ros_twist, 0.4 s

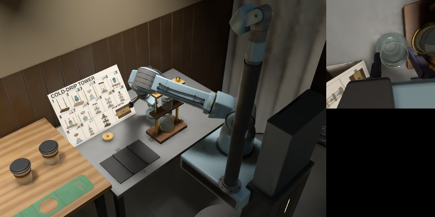R 637 -6 98, -1 -36 -93, -100 2 0, 53. Base. Camera -513 946 1285, 57 -52 -63, -67 -74 0

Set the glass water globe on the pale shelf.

twist: {linear: {x: 0.002, y: 0.003, z: 0.019}, angular: {x: 0.00, y: 0.00, z: 0.00}}
gripper: {position: 0.043}
cmd_vel: {linear: {x: 0.000, y: 0.000}, angular: {z: 0.000}}
